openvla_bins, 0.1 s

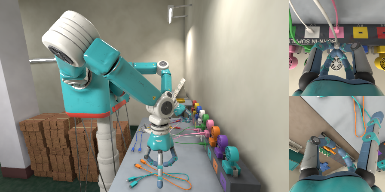R 56 239 501, 4 98 20, 99 -1 -14, 13, tips 0 -13 111, 90 0 114, 0 13 111, -92 0 112. L 302 156 975, 73 68 3, -37 36 86, 6, tips 0 13 121, 14 0 121, 0 -6 117, -5 0 117. Base. Camera 465, -5 -98 -19

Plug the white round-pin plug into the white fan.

128 128 128 128 128 128 27 128 128 128 128 128 128 128 128 128 128 128 128 132 128 128 128 128 128 0 128 128 128 127 127 127 128 128 128 128 128 128 128 128 128
